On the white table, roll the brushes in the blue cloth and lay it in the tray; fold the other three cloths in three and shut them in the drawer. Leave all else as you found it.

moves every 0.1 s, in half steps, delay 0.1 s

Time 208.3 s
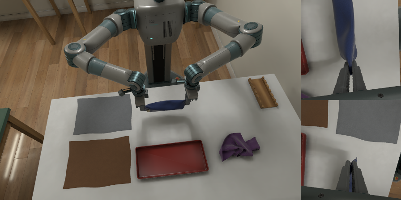C559 R478737380500600500488500599007e402663418 L543737388500600500488500599009e612657436

B509500500
L500498500 B519500500
B528500500
B536500500
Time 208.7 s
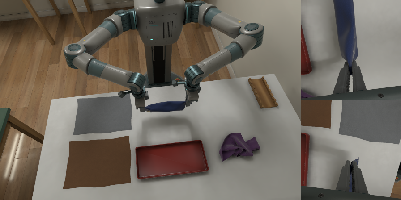C559 R478737373500600500488500599007e403663412 L543736381500600499488501599009e613657429

R501500498 B543500500
B548500500
B549500500
B549500500
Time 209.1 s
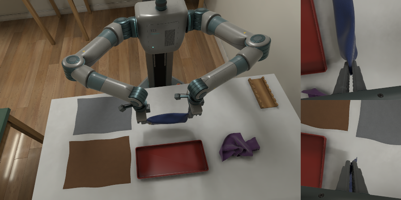C559 R481737353500600500488500599007e405663392 L546737362500600500488500599009e615657410

B547500500
B543500500
B537500500
B529500500
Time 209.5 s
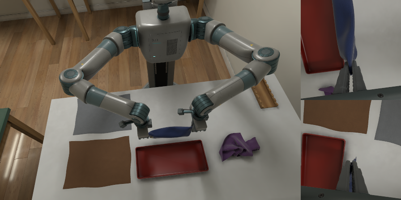C559 R483737335500600500488500599007e407663374 L548737343500600500488500599009e618657392

B520500500
B510500500
hold
hold
